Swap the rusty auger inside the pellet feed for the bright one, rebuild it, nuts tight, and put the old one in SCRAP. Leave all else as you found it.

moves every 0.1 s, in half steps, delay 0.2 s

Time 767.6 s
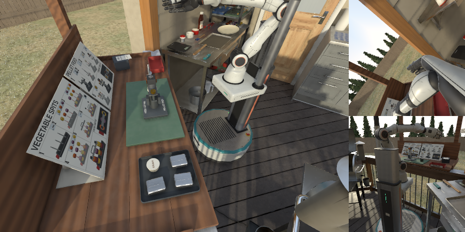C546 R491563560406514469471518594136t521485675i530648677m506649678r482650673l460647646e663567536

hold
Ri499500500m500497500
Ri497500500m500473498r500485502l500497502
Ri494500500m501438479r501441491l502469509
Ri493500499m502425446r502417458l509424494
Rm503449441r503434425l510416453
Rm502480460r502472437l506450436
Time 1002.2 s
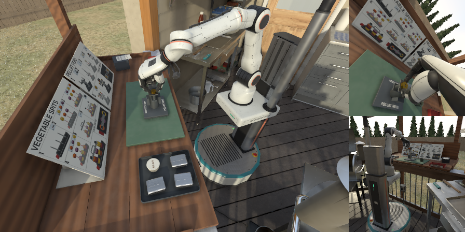C546 R474629421501597526400500506010t517543676i523585677m510564589r485560580l469559572e594560464

hold
hold
hold
R500496497t504511498i501492498
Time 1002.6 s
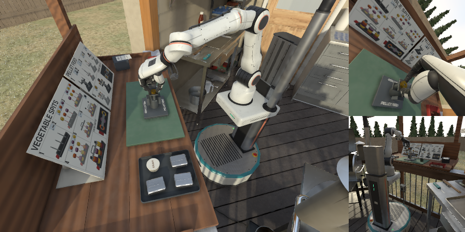C546 R475629422502596527400500508009t519545676i522586677m510564589r486561579l469559572e594560464

R500494497t499500500i500499500
Rt500499500i500501500
R502490499t500499500i500501500
R502464499t501499500i500502500
R504436502497500500500t501498500i500502500
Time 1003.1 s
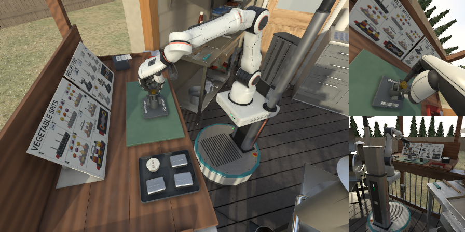C546 R475628421502596527400500508013t518542676i522588677m510564589r486561579l469559572e593560464

R518414506493508501500t502491500i500510500m500498504r500498505l501498505
R532410513490516503500t502486500i500516501m500499505l500498505
R546430514484522506500t501483500i499519501m499499510r500496506l501498508
R555458516480528507500t501488500i499513500m499499510r500499507
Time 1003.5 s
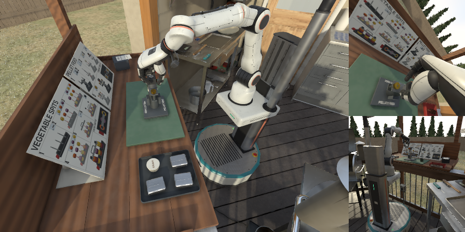C546 R479610422501598520401498516030t520530676i522602678m510563594r486559584l469557577e596559465

R562476518480530507500m500500508r500499506l501499506
R562480518480530507500i500503500m500500505r500501505
R562480518480530507500r500500503
R562480518480530507500r500500502l500500501
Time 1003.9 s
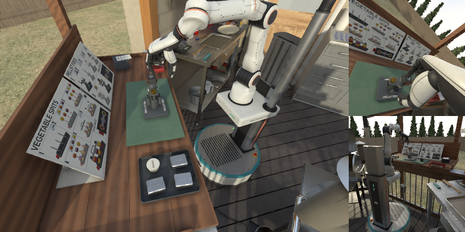C546 R490605424498600506406496535044t521521676i521611678m509562604r486557591l470556583e608556473

R562480518478530505500
R561482517480530504500r500500501
R548486514484524503500
R535492510490518503500
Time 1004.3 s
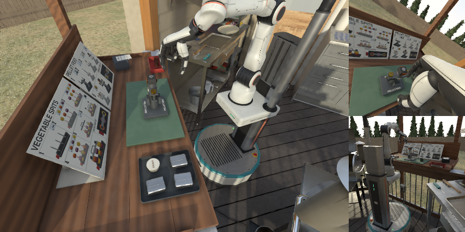C546 R503601426492599491417498556045t521521676i521612678m509562605r486557593l469556584e619555481

R518496506
R506500501499502498500
hold
R500500503
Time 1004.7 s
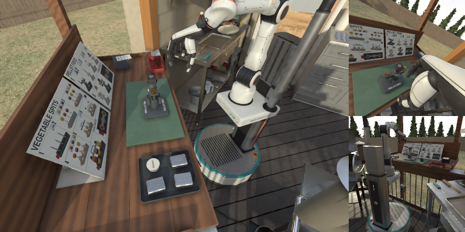C546 R507600427488598486422499562045t521521676i521612678m509562605r486557594l469556584e623555484

hold
hold
hold
hold
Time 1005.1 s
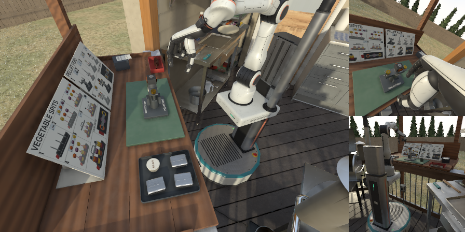C546 R507600427489598486422500562045t521521676i521612678m509562605r486557594l469556584e623555484

hold
hold
hold
hold
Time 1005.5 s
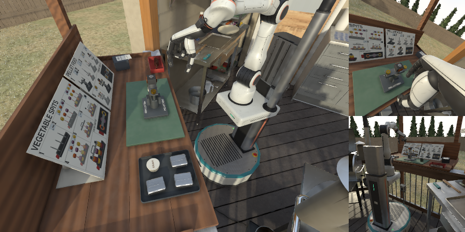C546 R507600427489598486422500562045t521521676i521612678m509562605r486557594l469556584e623555484

hold
hold
hold
hold
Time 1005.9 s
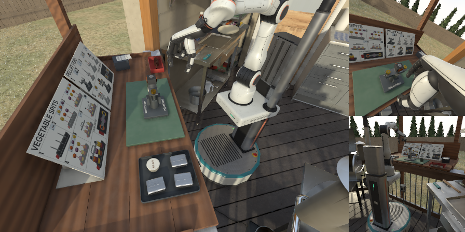C546 R507600427489598486422500562045t521521676i521612678m509562605r486557594l469556584e623555484

done
